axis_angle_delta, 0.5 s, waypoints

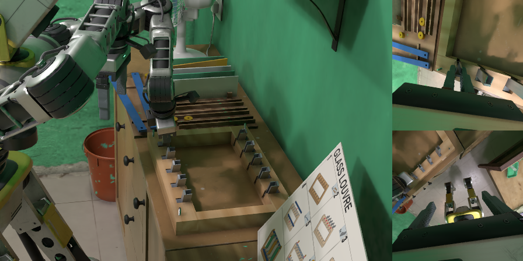R 278 -24 326, 0 0 -100, 0 -100 0, 110. L 333 265 84, -2 46 -89, 36 -83 -43, 13. Base. Camera 638 -1161 941, -13 86 -50, 98 18 5

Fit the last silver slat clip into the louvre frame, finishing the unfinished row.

left position: -0.3 0.5 -1.1; rotation: 0.90 -0.43 -0.01 0.5; gripper: 0.0
base: 0.0 0.0 0.0
